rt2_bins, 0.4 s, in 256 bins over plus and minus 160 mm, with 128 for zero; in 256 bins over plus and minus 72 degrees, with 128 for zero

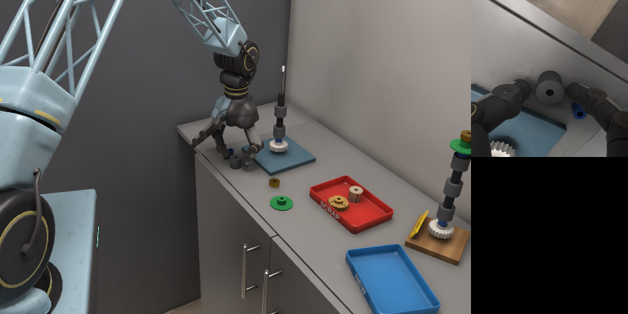R 496 577 835, 0 0 -100, -71 71 0, 40, tips 0 -33 176, 30 122 160, 0 30 179, -30 124 158. Camera 276 -498 1514, 17 83 -53, 98 -20 1

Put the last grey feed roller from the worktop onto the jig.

0 128 128 126 128 128 128 233 128 132 128 128 128 128 128 123 128 128 128 128
